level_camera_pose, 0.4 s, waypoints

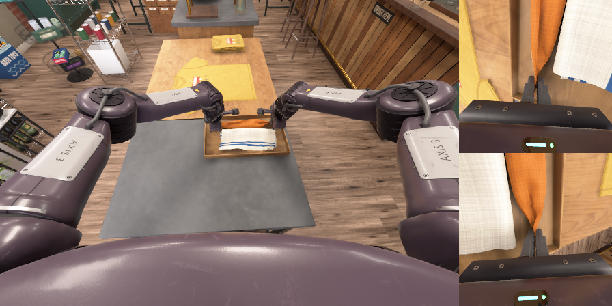R 208 620 569, -2 90 44, -5 -44 90, 3. L -65 617 555, -2 90 44, 5 44 -90, 5. Base. Head 0 57. Camera 644, 0 84 54, 100 0 0
R552655392498590544495456590003 L484654389498590544505544410005 B500500500 E500500

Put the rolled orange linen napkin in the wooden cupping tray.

R552654392498590544495456590024 L484653388498590544505544410024
